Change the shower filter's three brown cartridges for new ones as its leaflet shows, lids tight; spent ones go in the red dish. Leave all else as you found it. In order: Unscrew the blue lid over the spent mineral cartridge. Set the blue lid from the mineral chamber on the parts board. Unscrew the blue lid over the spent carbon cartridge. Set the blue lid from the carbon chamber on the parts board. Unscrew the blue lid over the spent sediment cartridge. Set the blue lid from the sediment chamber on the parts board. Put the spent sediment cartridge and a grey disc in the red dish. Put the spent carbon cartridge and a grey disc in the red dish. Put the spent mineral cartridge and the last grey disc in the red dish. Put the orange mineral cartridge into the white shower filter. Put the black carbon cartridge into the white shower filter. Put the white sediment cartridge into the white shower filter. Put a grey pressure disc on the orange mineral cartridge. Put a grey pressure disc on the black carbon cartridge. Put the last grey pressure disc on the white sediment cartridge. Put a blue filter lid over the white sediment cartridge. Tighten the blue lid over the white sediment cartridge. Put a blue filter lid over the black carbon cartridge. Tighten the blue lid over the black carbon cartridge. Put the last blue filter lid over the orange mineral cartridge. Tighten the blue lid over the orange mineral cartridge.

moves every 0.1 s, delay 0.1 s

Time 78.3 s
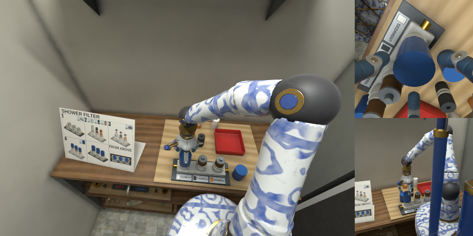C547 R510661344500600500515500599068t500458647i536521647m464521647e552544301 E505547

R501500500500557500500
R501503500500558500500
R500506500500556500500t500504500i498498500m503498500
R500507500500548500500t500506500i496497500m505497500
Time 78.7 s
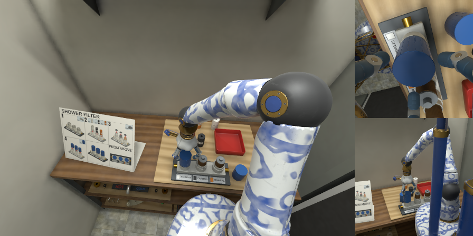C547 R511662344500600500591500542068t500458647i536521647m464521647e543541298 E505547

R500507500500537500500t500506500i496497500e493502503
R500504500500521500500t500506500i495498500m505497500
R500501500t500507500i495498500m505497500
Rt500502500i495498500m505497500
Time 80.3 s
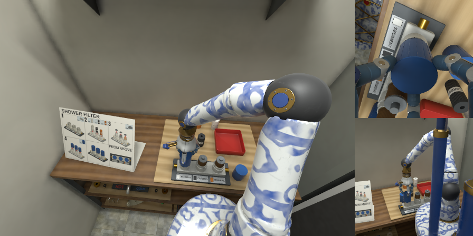C547 R511664344500600500510500599051t500467647i529518647m471517647e553546304 E504547

R499499500500443500500e520511508
R499498500500443501500
R499498500500444501500
R499499499500444501500e522515510
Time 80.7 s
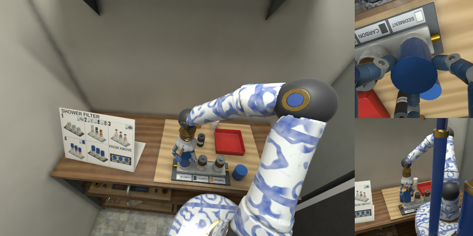C547 R510664344500600500431500572051t500467647i529517647m471516647e561550307 E505547

R499499499500443501500
R499499499500443500500m516494494e521519510
R499498499501444500500
R499498499500444501500
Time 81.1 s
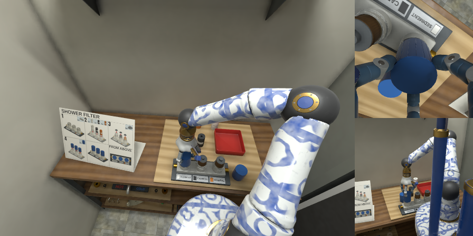C547 R511664344501600500400501495051t500467647i529517647m471516647e570558312 E505547

R499499499500444501500e518521510
R499499499500443500500
R499498498500443500500
R499498498500445500500e514521507
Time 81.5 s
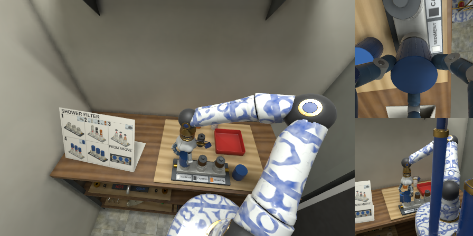C547 R510664345500600500439500421051t500467647i529517647m472517646e578566316 E505547

R500499498500452501500m514493495
R500499498500462500500t500510498i489494497m510494497
R500499498500475500500t500503499i496498499m504498499
R499498499499486500500t500499500i501500500m500501500
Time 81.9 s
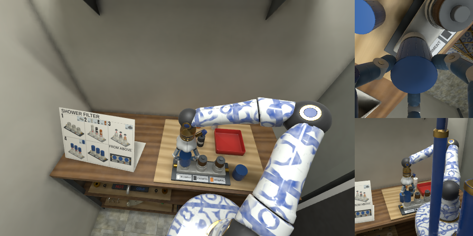C547 R510663344500600501506501400051t500467647i529517647m471516646e582574318 E505547

R500498499499493500500t500499500m499501500
R500497499500500500500t500499500i501501500m499501500
R500494499500515500500t500498500i502501500m498501500
R500492500500530500500t500495500i504503500m495503500e496488495
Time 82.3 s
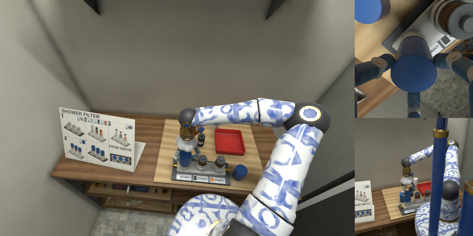C547 R510663344500600500518500402055t500464647i532518647m470517647e583574319 E504547

R500493500500544500500t500493499i505503499m494503499e494484493
R500495500499553500500t500495500m496503500e490479491
R500497500499557500500t500498500i502501500e486478490
R500499500499558500500
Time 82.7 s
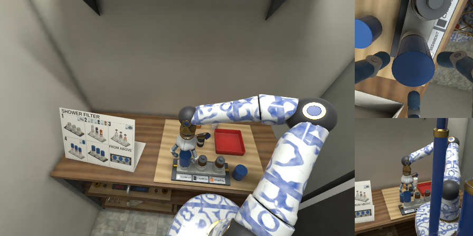C547 R510660344500600500458500409067t500457647i536520646m465520646e580567316 E505547

R500499500500558500500t500501500
R500499500500557500500e483480489
R500500500499557500500
R501500500499557500500
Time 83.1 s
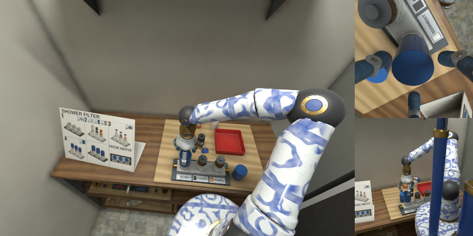C547 R510660344500600500401500485068t500458647i537521647m464521647e570555310 E504547

R500499500500558500500e480482489
R500499500500558500500
R500500500499557500500
R500500500499557500500
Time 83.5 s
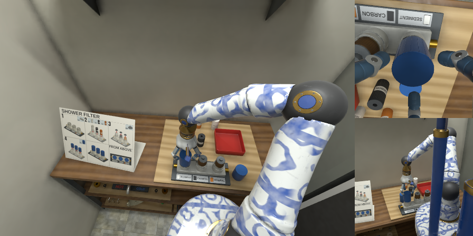C547 R510660344500600500419500558068t500458647i537521647m464521647e563550306 E505547

R500499500500557500500e481489490
R500499500500557500500
R501500500500557500500
R500500500500557500500
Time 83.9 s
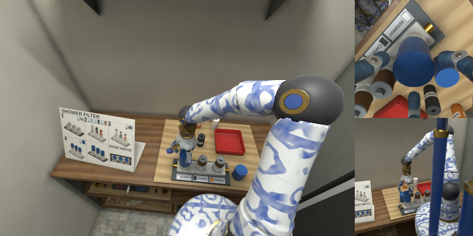C547 R510660344500600500493500600068t500458647i537521647m464521647e554544302 E505547

R500499500500557500500e485494494
R500500500500557500500
R501503500500557500500
R500506500500556500500t500504500i497499500m502498500
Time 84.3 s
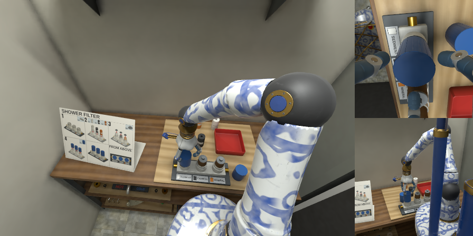C547 R510661344500600500579500561068t500458647i537521647m464521647e545541298 E505547

R500507500500548500500t500506500i495498500m504497500
R500507500500537500500m504497500e493502503
R500505500500521500500t500506500i495497500m505497500
R500501500500507500500t500506500i495497500m505497500
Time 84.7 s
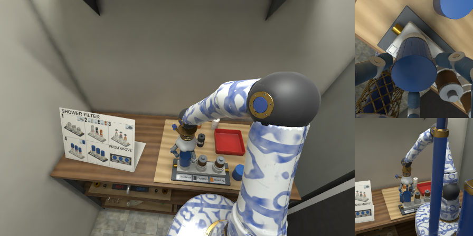C547 R510663344500600500600500501059t500463647i533519647m467519647e542542299 E504547

Rt500503500i495497500m505497500
Rt500503499i498499499m502499499
R500500500500497500500t500507497i492496497m507495497
R500500500500485500500t500512496i486492495m513492495
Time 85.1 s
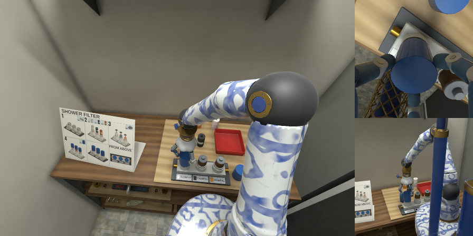C547 R510664344500600500600500498054t500465647i531518647m470518647e541542299 E505547

R500499500500470500500t500516495i481488493m519489493
R501499499500456500500
R500499499500447500500i483488493m519490493
R500499499500443500500e518505506
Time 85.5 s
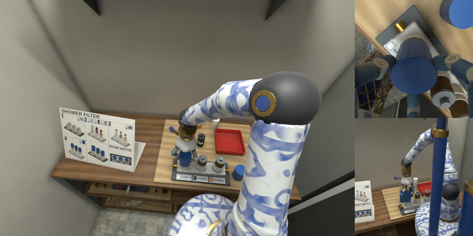C547 R510664344500600500588500548051t500467646i529517646m470517646e545543300 E505547

R500499500500442500500
R500499500500442501500
R500499500500443501500
R500499500500442500500e521509508
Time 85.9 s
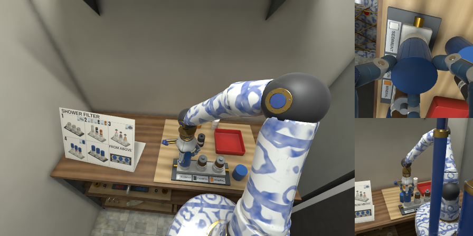C547 R510664344500600500530500596051t500467646i529518646m470517646e551545303 E505547

R500499500500442500500
R500498500500443501500
R500498499500443501500e522512509
R499499499500443500500
